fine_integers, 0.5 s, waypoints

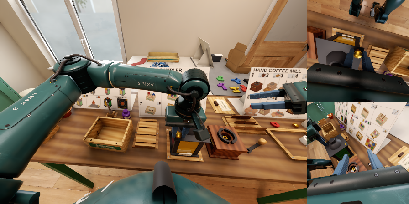R 425 -343 260, 40 74 -55, 88 -47 0, 55. L 328 -72 166, 0 1 -100, 0 100 1, 24. Base. Camera 114 6 500, 76 5 -65, 7 -100 0
42484,-34324,25996,-20599,-12357,-11189,5452,32759,-7176,16582,76,-31384,-98,2354,0,0,0

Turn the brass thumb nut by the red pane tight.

42463,-34344,25998,-20596,-12356,-11194,5452,32665,-7178,16579,-16020,-26877,-84,0,-3,-8,-1
